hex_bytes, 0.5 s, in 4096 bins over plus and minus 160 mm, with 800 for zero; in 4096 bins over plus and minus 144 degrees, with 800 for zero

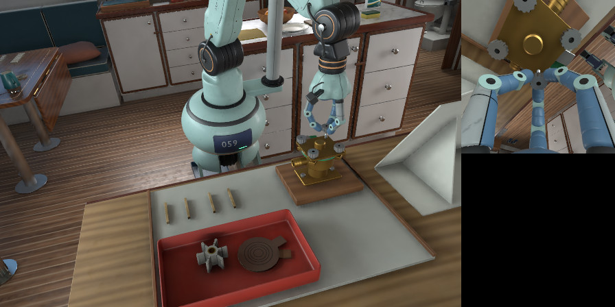R 206 440 734, 0 100 0, -35 0 94, 18, tips 0 -16 145, 15 8 145, -15 9 146. Base. Camera 593, -5 56 82, 100 8 0

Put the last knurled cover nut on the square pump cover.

8037F789D800800800FB0800800800800800800800800800800800800
